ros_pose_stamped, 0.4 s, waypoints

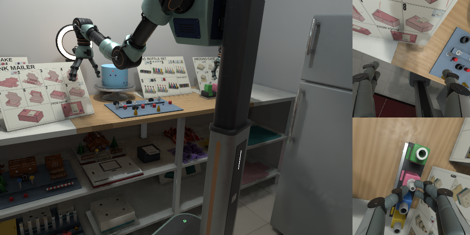R 353 -754 143, 9 3 -100, 100 -2 9, 12, tips 0 -14 145, 12 14 147, -12 14 146. L 590 195 220, 0 0 -100, 0 -100 0, 126, tips 0 75 145, 12 -74 147, -12 -74 147. Base. Camera -512 970 466, 54 -77 -32, -81 -59 6
right_pose: {position: {x: 0.3534, y: -0.7542, z: 0.1430}, orientation: {x: 0.711, y: 0.701, z: 0.045, w: 0.021}}
right_gripper: {position: 0.0116}
right_thumb: {thumb_x: 0.0000, thumb_y: -0.0144, thumb_z: 0.1454}
right_index: {index_x: 0.0115, index_y: 0.0142, index_z: 0.1471}
right_middle: {middle_x: -0.0115, middle_y: 0.0142, middle_z: 0.1463}
left_pose: {position: {x: 0.5895, y: 0.1949, z: 0.2198}, orientation: {x: -1.000, y: 0.000, z: 0.001, w: 0.000}}
left_gripper: {position: 0.1261}
left_thumb: {thumb_x: 0.0000, thumb_y: 0.0751, thumb_z: 0.1454}
left_index: {index_x: 0.0115, index_y: -0.0741, index_z: 0.1465}
left_middle: {middle_x: -0.0115, middle_y: -0.0741, middle_z: 0.1465}
base: {forward: 0.0000, left: 0.0000, turn_left: 0.000}

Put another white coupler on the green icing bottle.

right_pose: {position: {x: 0.3715, y: -0.7083, z: 0.1580}, orientation: {x: 0.714, y: 0.698, z: 0.044, w: 0.024}}
right_gripper: {position: 0.0244}
right_thumb: {thumb_x: 0.0000, thumb_y: -0.0203, thumb_z: 0.1453}
right_index: {index_x: 0.0115, index_y: 0.0213, index_z: 0.1470}
right_middle: {middle_x: -0.0115, middle_y: 0.0204, middle_z: 0.1463}
left_pose: {position: {x: 0.5892, y: 0.1950, z: 0.2200}, orientation: {x: -1.000, y: 0.000, z: 0.001, w: 0.000}}
base: {forward: -0.0001, left: 0.0000, turn_left: 0.000}
